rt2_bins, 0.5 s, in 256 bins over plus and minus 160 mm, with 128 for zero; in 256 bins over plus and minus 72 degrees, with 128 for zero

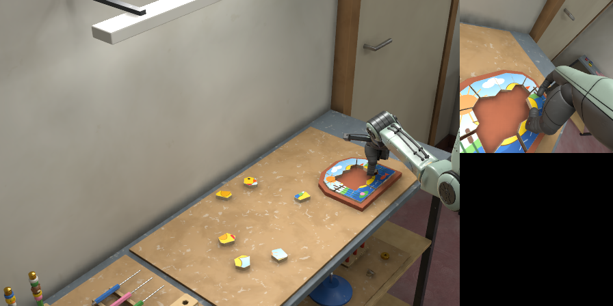R 488 -252 49, 0 0 -100, 45 -89 0, 20, tips 23 29 129, 23 82 131, 8 54 76, -14 51 67. Base. Camera -359 1302 1227, 58 -61 -54, -74 -68 -2

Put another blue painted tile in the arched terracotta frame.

0 128 128 116 128 128 128 244 128 128 128 128 128 128 128 128 128 128 128 128 128 128 128
